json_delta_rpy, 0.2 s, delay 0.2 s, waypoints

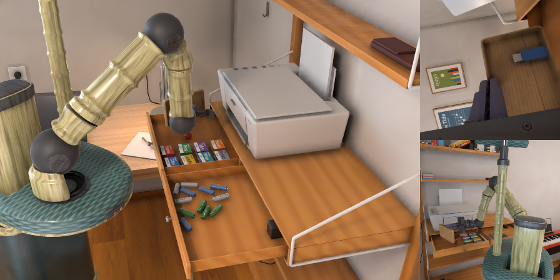R 69 546 1150, -53 84 -8, 10 -3 -99, 3. Camera 885 -619 1798, -45 74 -50, 85 52 0

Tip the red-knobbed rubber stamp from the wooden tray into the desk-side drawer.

{"arm": {"position": {"x": -11.6, "y": 3.5, "z": 8.4}, "rotation": {"roll": 0.5, "pitch": 1.7, "yaw": -0.1}, "grip": 0.00}}
